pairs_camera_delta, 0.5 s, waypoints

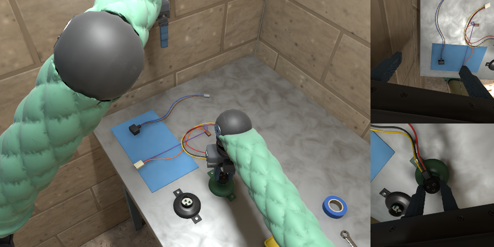R 111 149 935, -2 68 74, 100 -3 6, 29. L -85 -273 976, 0 66 75, 40 68 -61, 110. Camera 858, 0 -66 -75

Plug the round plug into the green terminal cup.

R: position x=-1 y=+14 z=+15 rotation rx=+0.0 ry=-0.1 rz=+0.0 grip=-29 | L: position x=+0 y=+0 z=+0
